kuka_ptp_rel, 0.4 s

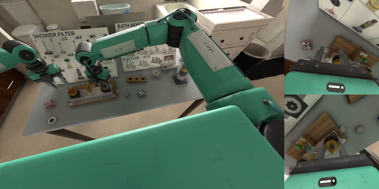R joints 98 2 -102 91 -82 79 118, 507 119 81, 0 -1 -100, -51 -86 1, 42. L joints 106 61 -111 106 95 -81 -121, 562 359 95, 1 0 -100, 29 -96 1, 52. Torso joints 601. Base. Camera 123 -14 528, 52 -13 -85, -24 -97 0

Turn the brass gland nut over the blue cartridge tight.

R: PTP_REL {A1 0.00, A2 0.01, A3 0.01, A4 0.04, A5 -0.02, A6 -0.04, A7 0.15}
R: GRIP(31.5)
